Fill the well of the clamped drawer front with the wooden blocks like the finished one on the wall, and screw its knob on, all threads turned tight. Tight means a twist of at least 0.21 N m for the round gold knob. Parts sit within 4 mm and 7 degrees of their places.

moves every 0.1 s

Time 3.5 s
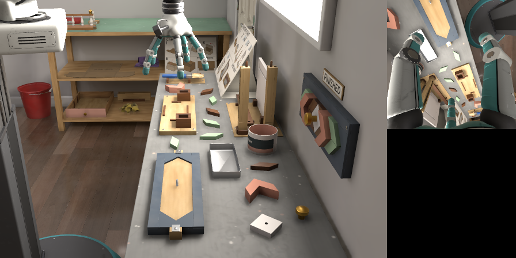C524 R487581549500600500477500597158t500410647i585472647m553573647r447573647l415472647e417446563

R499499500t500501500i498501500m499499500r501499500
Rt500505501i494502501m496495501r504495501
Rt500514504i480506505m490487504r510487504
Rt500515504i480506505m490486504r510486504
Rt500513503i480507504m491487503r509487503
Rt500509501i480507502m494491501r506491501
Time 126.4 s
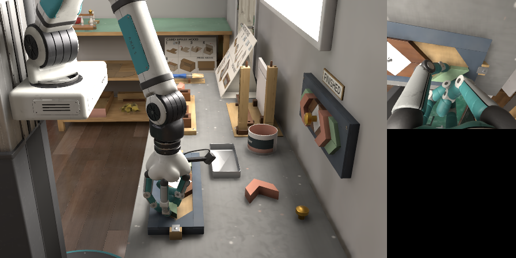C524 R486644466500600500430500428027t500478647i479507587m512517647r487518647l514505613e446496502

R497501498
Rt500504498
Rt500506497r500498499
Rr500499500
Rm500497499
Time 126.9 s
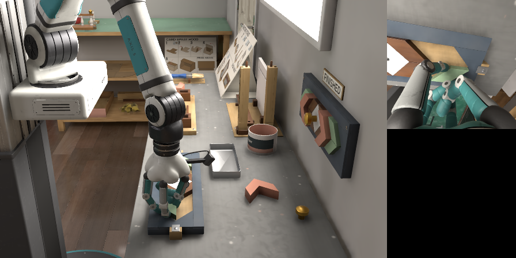C524 R486645465500600500430500428027t500478647i479507587m512517647r488517647l514505613e446496502

Rt500497500m501502500r499502500
hold
Rt500497500r498501500
R499499500t500497500m501501500r498501500
Rt500497500r498501500
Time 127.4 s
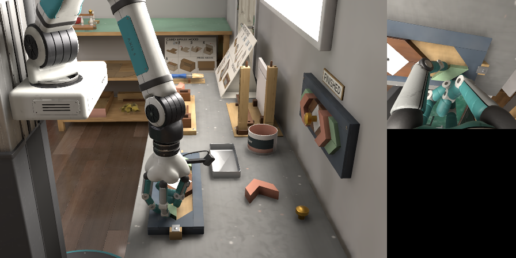C524 R486645465500600500430500428032t500473647i479507587m513518647r486518646l514505613e446496502

Rt500497500m501501500l502501496
Rt500497500m501502500r499502500
Rt500497500
Rt500497500m501502500r499502500
Rt500497500r499502500
Ri501500504m501501500
Rm501501500r499502500
Rm501501500
R499498500i501499506m504505500r497505500l507502486
R499492500
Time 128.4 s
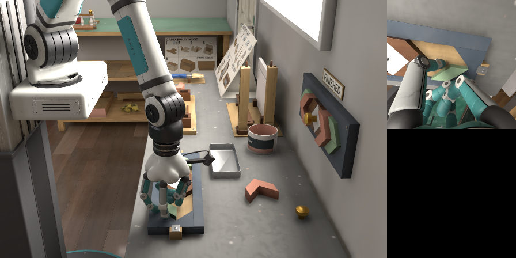C524 R486645465500600500430500428043t500467647i479507587m516522646r483523646l515505612e446496502

R499485501500499500500m503504500l506502486
R498483506500496500500
R497485514500492500500
R495491527500483500500l506502486
R492496539500475500500
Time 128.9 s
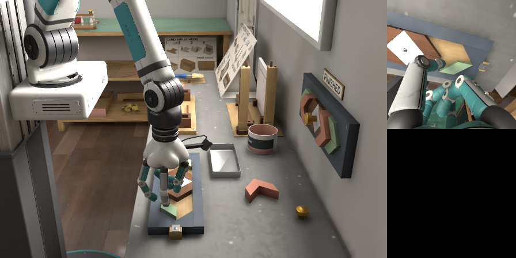C524 R485638469500600500437500422049t500467647i478507587m519526647r481526646l515505611e442490508

R491499547500470500500
R491499551501468500500
R491500552501468500500
R492500551500468500500
R493499551500468500500
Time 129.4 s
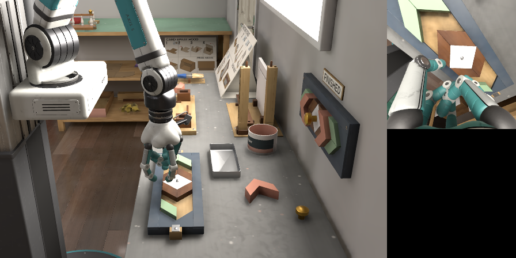C524 R480638498500600499496499400049t500467647i478507587m519526647r481527646l515505611e440485521

R495499551501468500500
R497500551501468500500
R500500550501467500500
R502499550501467500500
R504499551501468500500
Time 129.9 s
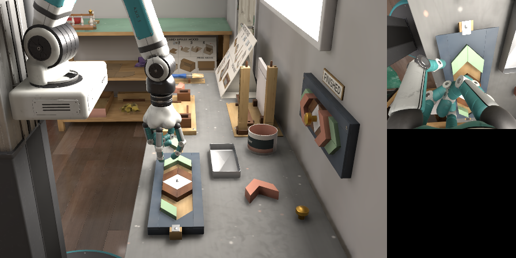C524 R479638525500600499554499416049t500467647i478507587m519526647r481527646l515505611e439482534

R506499551501468500500
R507500551501468500500
R508500550501468500500
R509499550501468500500
R509500547501470500500
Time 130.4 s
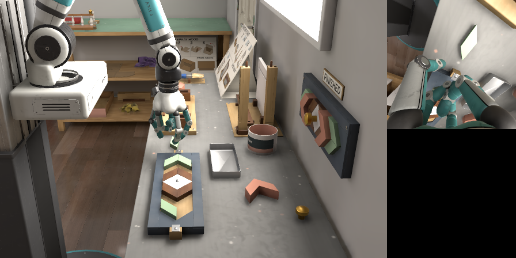C524 R483638553500600499593500462049t500467647i478507587m519526647r481527646l515505611e441483547

R507503541501474500500
R505508527501482500500
R503511513501491500500
R501508503
R500502500
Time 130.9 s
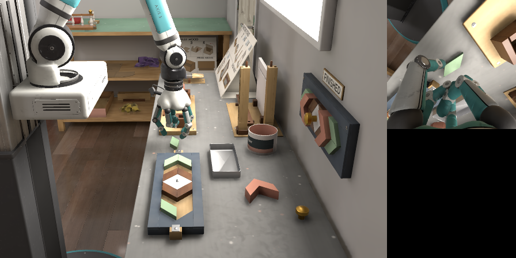C524 R486642566500600499599500490049t500467647i478507587m519526647r481527646l515505611e446486554

hold
hold
hold
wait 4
R499499498
hold
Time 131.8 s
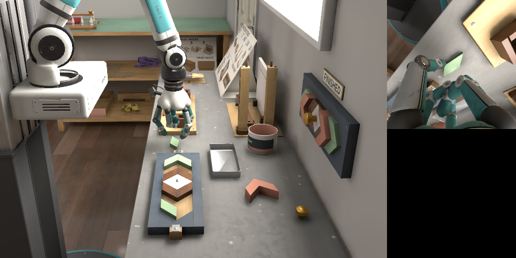C524 R486642566500600500599500489049t500467647i478507587m519526647r481527646l515505611e446486554

hold
hold
R499504499l504501494
R499510499
R499513499
